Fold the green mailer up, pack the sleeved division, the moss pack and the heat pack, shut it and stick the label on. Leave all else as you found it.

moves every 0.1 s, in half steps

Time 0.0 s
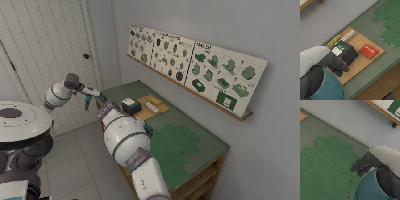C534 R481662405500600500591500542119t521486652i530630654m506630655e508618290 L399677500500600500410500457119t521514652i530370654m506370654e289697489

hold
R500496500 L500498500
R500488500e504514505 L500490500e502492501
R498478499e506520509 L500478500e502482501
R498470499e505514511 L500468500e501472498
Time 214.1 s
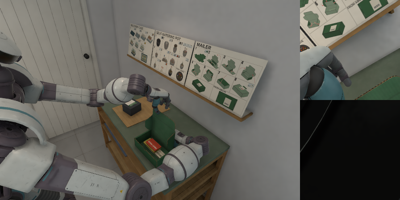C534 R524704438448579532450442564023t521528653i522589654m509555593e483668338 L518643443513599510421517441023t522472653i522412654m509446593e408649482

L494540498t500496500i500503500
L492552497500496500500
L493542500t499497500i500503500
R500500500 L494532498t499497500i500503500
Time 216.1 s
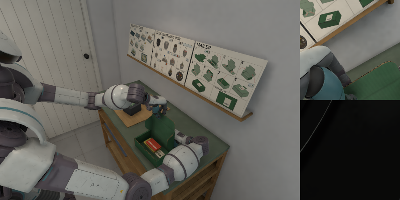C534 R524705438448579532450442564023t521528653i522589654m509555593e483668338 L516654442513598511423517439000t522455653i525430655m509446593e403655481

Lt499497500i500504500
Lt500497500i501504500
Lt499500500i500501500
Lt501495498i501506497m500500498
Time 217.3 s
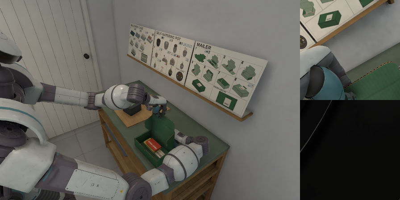C534 R524705438448579532450442564023t521528653i522589654m509555593e483668338 L516654442513598511423517438000t522452652i525434654m509446584e403655481

L496500495508500488500
L491500492518500476500m500500496
L487502491524500470500
L488502492525500469500m500499498
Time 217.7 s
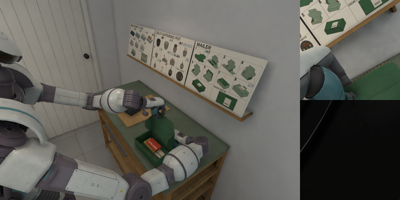C534 R524705438448579532451442564023t521528653i522589654m509555593e483668338 L515654442526594521427533441000t522452652i525433654m509446580e399657483

L488504490526502467500e464512515
L486508489526502467500e464512515
L484508487526500467500e466516509
L483510486525500469500e468518506
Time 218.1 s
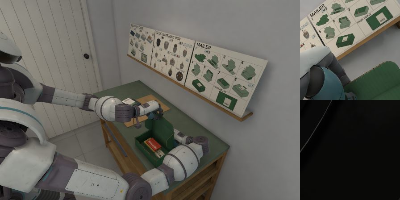C534 R524705438448579532451442564023t521528653i522588654m509555593e483668338 L513655440546581537437559450000t522452652i525433655m509445579e392660485

L479514484525500469500e467520503
Ri500500501 L478522483526500467500e467522500
L476534482525500469500e466524497
L478542483523500472500e470524495
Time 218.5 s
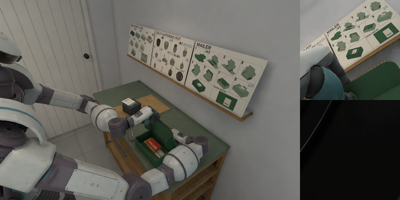C534 R524704438449579532451442564023t521528653i522588655m509555593e483668338 L509657437562562549452579461000t522451652i525433655m509445579e386664485

L483544486516500479500e475520494
L491540492510500488500t502493498m500499500
L500530500506500494500
Ri500501500 Lt502497499
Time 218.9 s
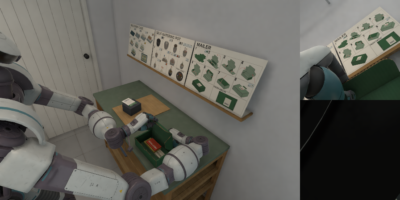C534 R524704438449579532451442564023t521528653i522588655m509555593e483668338 L506661434568550554461587469000t522446651i524429656m509444579e382667484

hold
Rt501500500
Ri500501499 Lt501498499i502514495
L503518502t501499500i501505499
L501524498t500501500i500499500
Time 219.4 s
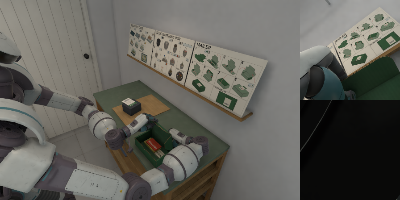C534 R524705438448579532451442564023t521528653i522588654m509555593e483668338 L506662434568549554462587469000t522447650i524427656m509444579e382667484

L499526497
L500526496t500502500i500501499
L500528496
Ri500501501 L502530497t500503500i501504498
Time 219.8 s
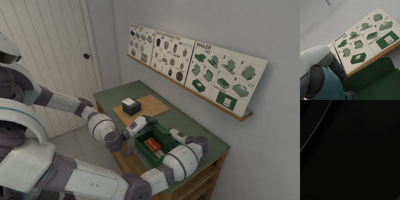C534 R524704438449579532450442564023t521528653i522588654m509555593e483668338 L505665433568549554462587469000t522448650i523418657m509444579e381669483

L503536499t500508501i501502498m500502504
L508542503t500514502i501502497m500501506e498506496
L513548509t500513502i501506496m499501511e499504497
L519550515t500509502i502511496m499500511e499504497
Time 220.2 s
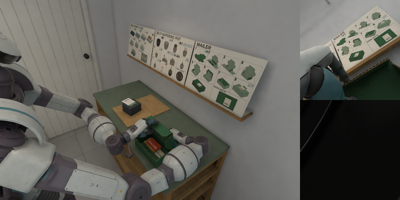C534 R524704438449579532450442564023t521528653i522588655m509555593e483668338 L506671433569548554462588470015t522462652i522408655m508446587e381670482

Rt501500501 L524548518i502515497e499504497
L524542518t500502501i503518497e502502497
L521536519t500501500i503525496e501500498
L516530515i504526496e501500498
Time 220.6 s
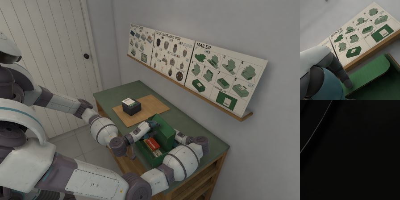C534 R524705438448579532451442565024t522528654i522589655m509555593e483668338 L510677436568549554462587470011t521465653i524421653m508446593e381671481

L512512510i502516497
Rt500500499 Li501508499
Li500503500
Li499499501
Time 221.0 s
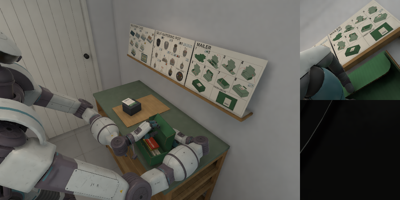C534 R524704438448579532451442564023t522528653i522589655m509555593e483668338 L511678437568550554461587469007t521465653i525430652m508445593e381670481

L500502500t500501500i499495502
Ri500500499 L482490488495500508500t500505500i498489502
L460476474489500514500t500508500i497483502
L451464469485500519500t500508500i497481501e493502500
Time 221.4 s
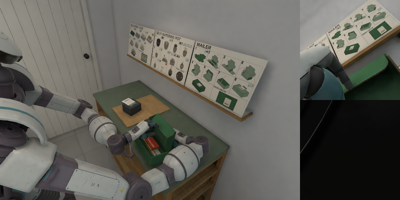C534 R525704438448579532451442564023t522528653i522588654m509555593e483668338 L505675433565556551456583465019t521471653i523417654m508445593e380671481

L459462471483500522500i497485501e503498499
L477460480481498526500i498490500e517494496
L493462488477498528500e526494493
L503460495476500530500e536490492
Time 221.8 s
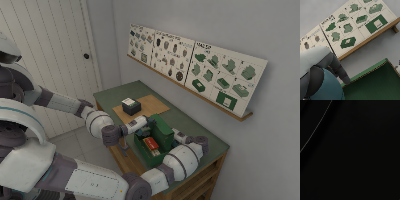C534 R524704438448579532450442564023t522528653i522589654m509555593e483668338 L501668429553574542443568454029t521474653i521404654m508445593e382670481

Ri500500501 L507458497477500533500i499500500e540488490
L507456497477500533500i500504500e545486486
L507456497475500531500i500505500e549482484
Ri500499500 L511464502475500531500i501505500
